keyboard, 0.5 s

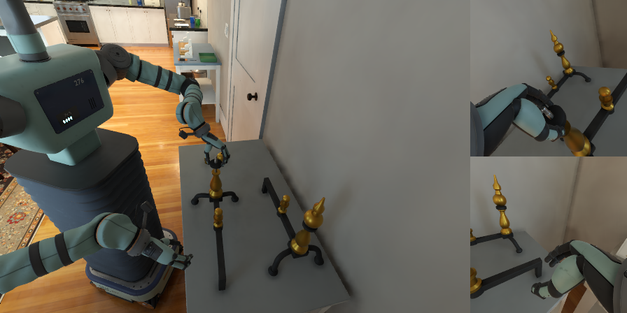R -111 602 289, 46 77 45, 70 0 -72, 44, tips 13 11 105, 18 67 106, 3 68 106. L -37 525 585, 2 97 -26, -99 5 11, 38, tips 12 -12 104, 18 -63 105, 3 -63 105. Base. Camera 1552, 4 64 77, 100 -6 0

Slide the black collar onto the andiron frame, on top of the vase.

L> f31 w1 x15
